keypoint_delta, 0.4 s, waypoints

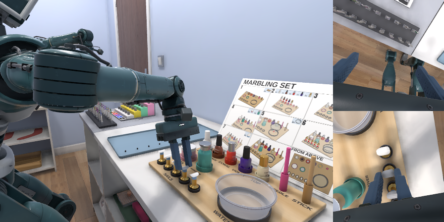R 42 270 505, 15 96 -25, -86 0 -51, 23. L -410 72 1093, 0 100 0, 67 0 -74, 110. Base. Camera 335, 0 23 97, 100 1 0

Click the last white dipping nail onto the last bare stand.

R500500501512500506490500493 L500500500 B500500500
